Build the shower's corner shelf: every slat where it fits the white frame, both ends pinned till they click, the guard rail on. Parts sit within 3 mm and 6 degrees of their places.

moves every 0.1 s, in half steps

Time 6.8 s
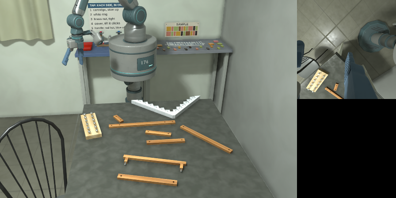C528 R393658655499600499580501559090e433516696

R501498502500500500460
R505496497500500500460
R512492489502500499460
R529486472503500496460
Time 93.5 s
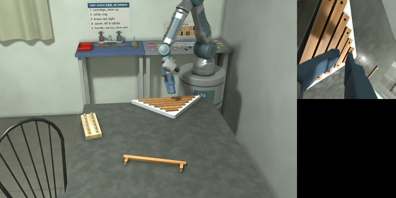C528 R531689617518584448529445422019e565564695

B501449521
B501444523
B501440525
B501436527
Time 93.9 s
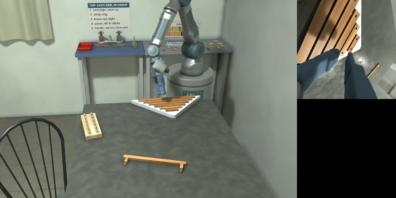C528 R518689614521584449533445423019e546564693

B501432528
B501428530
B502426531
B502424532
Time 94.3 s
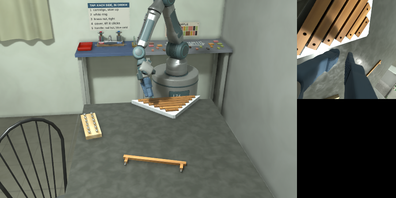C528 R500689608525584451540445426019e522564689

B502422532
B501420533
B501419533
B502419533
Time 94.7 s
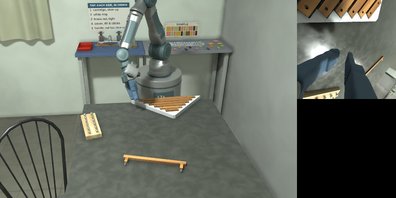C528 R478689598530584454547445431019e494564682

B502420533
B502421533
B502422533
B502424532
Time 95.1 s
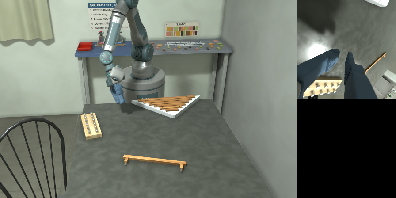C528 R459689587534584457553445435019e468564673

B502426531
B501429529
B501433528
B501437526
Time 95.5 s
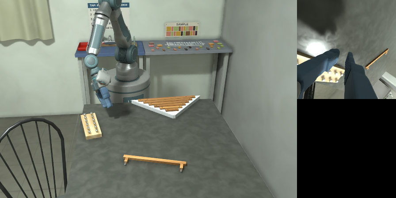C528 R443689577537584460558445440019e444564662

B501441525
B501445523
B501450521
B500456518
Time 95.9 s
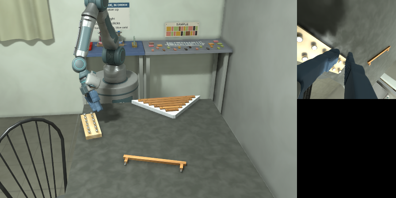C528 R433689568540584462561445443019e427564652

B500462516
B500468514
B500473511
B500479508
